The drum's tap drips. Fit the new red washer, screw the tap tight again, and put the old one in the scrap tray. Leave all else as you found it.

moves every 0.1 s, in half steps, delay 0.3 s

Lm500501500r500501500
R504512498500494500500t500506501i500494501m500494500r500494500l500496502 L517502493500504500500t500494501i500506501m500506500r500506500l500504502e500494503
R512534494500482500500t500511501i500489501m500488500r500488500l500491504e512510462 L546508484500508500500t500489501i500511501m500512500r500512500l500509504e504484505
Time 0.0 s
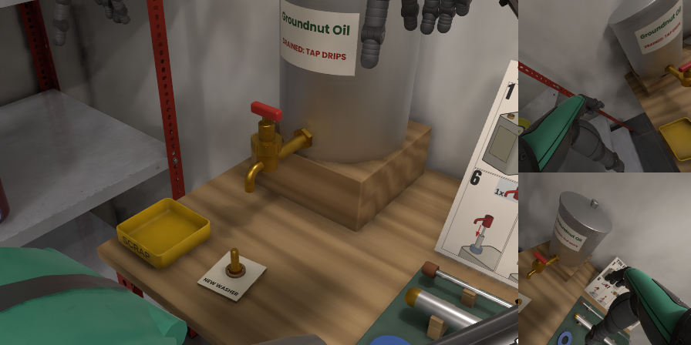C533 R529542374500600501557499582096t515488623i521606624m504606625r487607622l472604602e544545291 L437560443500600500443500418096t515512623i521394624m504394625r487393622l472396602e369573401

R521560491500476500500t500511501i500488501m500488500r500488500e516520443 L573516474500512500500t500489501i500512501m500512500r500512500e514480508
R530578489500474500500t500512500i500488500m500488500r500488500 L593518466500514500500t500488500i500512500m500512500r500512500e539490508
R530580489499474502500t500512500i500489500m500488500r500488500l501495503 L603522463500514500500t500488500i500511500m500512500r500512500l501505503e560502509
R524566490499474502500t500506500i500498500m500498500r500494500l501494503 L607522464501514498500t500493500i500502500m500502500r500506500l501506503
R515544493500472500500t501521499i500490500m500494500r500495500l501491503 L604524464501514498500t501479499i500510500m500506500r500505500l501509503
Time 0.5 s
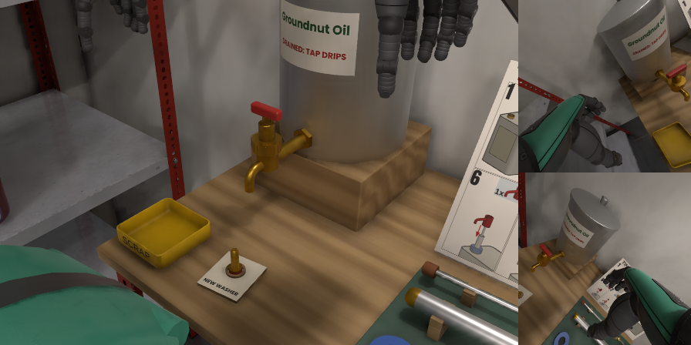C533 R532553373501600501544499590077t515501624i521592626m504593625r488593622l472596606e547550282 L450563438499600500436499423077t515499624i521408626m504407625r488407622l472404606e373570403

R507520497502472501500t500503500i500497500 L606520463500514497500t500497500i500503500m500503500
R501508498502480501500t501514499i500492500m500494500l500496500 L604520461500514497500t500487499i500508500m500506500l500504500
R501502498500492500500t499493500i500502500m500499500 L604522461501512498500t499507500i500498500m500501500
L597522464500512500500
L588518470500514500500
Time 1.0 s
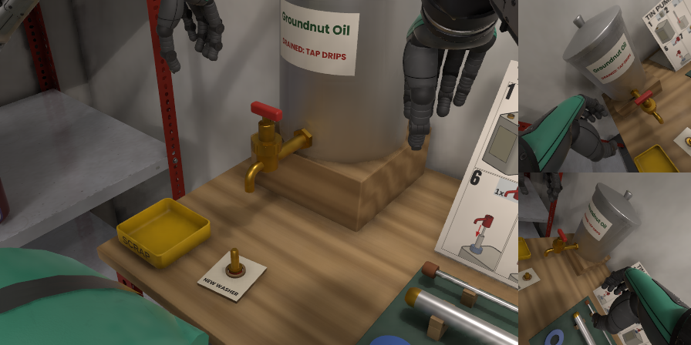C533 R536564372500600500521500598052t515516624i521582626m504583625r488584622l473586610e547556274 L479569428500600500427500432052t515484624i521418626m504416625r488416622l473414610e393571403

L562514478501514498500
Rt500499500 L533506489501514498500
L511500495500510497500
hold
hold
